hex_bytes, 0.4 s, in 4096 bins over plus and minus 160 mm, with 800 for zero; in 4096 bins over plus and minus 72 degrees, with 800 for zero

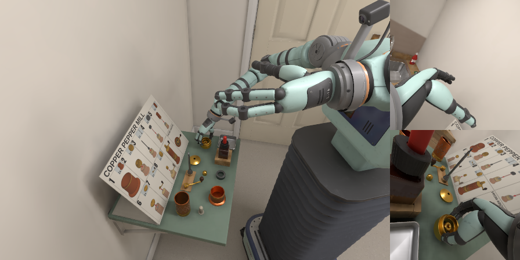R 22 795 733, 0 100 0, -85 0 -52, 40, tips 12 11 105, 21 63 105, 6 64 106. L 60 185 283, -78 16 61, 61 -4 79, 81, tips 13 10 103, 18 -89 104, 3 -89 105. Base. Camera 1686, -2 70 71, 100 3 0

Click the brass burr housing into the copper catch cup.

9D39806C97F67FA764B1C81682C7E67FA7EE802800800800800802804800800800000800800800800800800800800800800800800
